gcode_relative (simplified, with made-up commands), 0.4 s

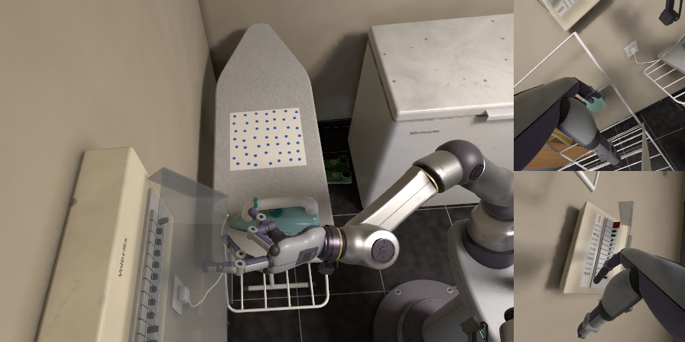R 746 -68 1339, 78 -63 1, 55 69 47, 106, tips 17 -12 136, 24 74 138, 6 163 117, -11 25 77. L 511 212 1185, 0 0 -100, -100 0 0, 106, tips 17 12 136, 28 -115 137, 5 -116 138, -18 -116 134. Camera 699 226 1973, -1 -55 -84, -99 12 -7

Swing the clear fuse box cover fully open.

T1 G91 G1 X-26.2 Y0.3 Z61.7 A5.9 B-0.8 C2.8 S105.6
T1 M100 (middle) 0.0 -12.3 10.2
T2 G91 G1 X0.0 Y0.1 Z0.0
